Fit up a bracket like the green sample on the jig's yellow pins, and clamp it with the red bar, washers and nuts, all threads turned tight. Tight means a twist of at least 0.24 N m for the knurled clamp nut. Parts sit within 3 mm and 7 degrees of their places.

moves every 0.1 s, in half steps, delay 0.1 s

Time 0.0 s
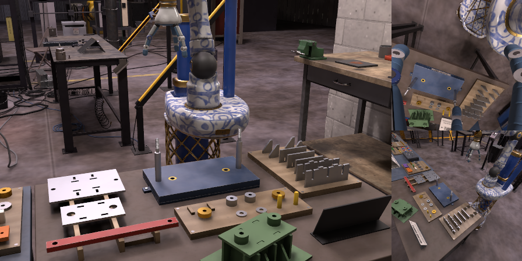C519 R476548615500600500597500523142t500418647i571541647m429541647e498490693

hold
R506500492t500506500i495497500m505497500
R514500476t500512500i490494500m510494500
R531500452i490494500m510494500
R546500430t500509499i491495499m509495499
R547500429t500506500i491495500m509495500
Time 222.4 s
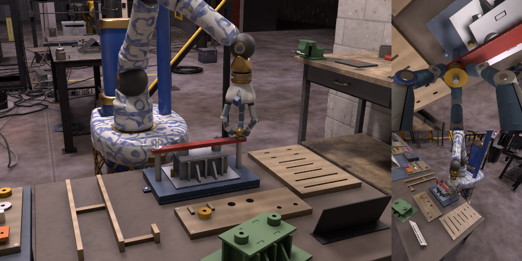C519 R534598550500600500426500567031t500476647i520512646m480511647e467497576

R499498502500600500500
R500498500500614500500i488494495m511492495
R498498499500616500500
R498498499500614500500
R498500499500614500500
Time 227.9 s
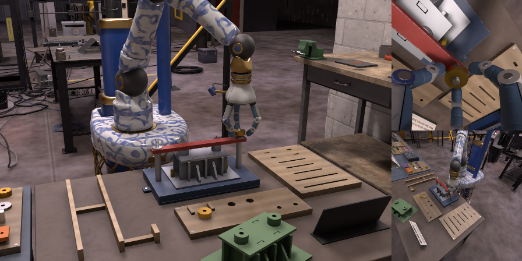C519 R534599550501600499574500567041t500472647i525514646m475514646e471496583

R500498500500386500500
R499500502500384500500
R499500502500384500500
R498500499500386500500t500504499i498499500m501499500
R498500499500386500500t500506499i496498500m503498500
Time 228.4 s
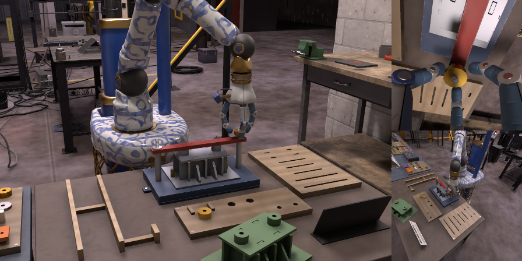C519 R534598550500600500479500598041t500472647i525514646m475514646e469496579

R500500500500394500500t500506500
R500500500500432500500t500499500i496498500m503498500
R499500502500474500500i496498500m503498500
Rt500499499i496498500m503498500
Ri501500500m503498501
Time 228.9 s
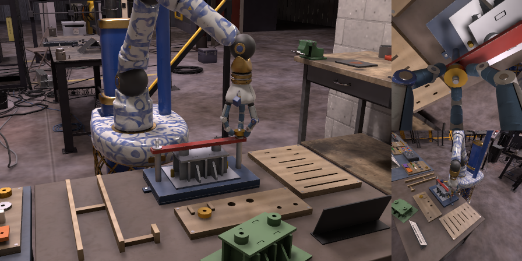C519 R534599550500600499426500567034t500473647i521512647m479512646e467497576

Ri501500500m504498501
Rt500503499i496498498m502499499
R502500501t500506498i490495496m506497496
Rt500505499i492496497m504498497
Ri491496497m505497497
Rt500505498i490495496m506496497
Rt500506498i489494496m508495497
Rt500507497i488494495m509495496
R502500501501524498500t500509497i486493494m511494495
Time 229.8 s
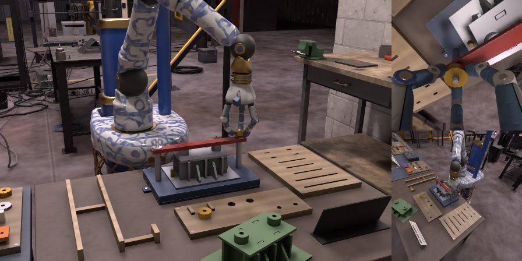C519 R534599550500600499426500568031t500475646i520511646m481511646e468497576

R502500501501568498500
R500498500500602500500t500508497m510493495
R500498500499614502500
R500500500500616500500
R500500500500614500500
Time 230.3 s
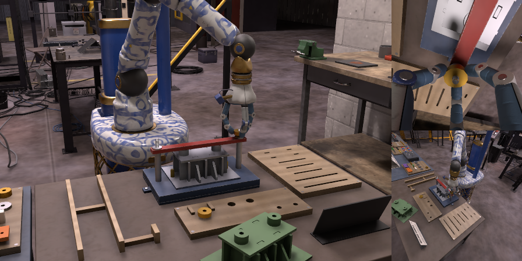C519 R534599550500600499490501600030t500475646i519511646m481511646e469496578

R500498500500614500500
R500500500500616500500
R498500499500616500500
R498498499500614500500
R498498499500614500500i489492494m513494494
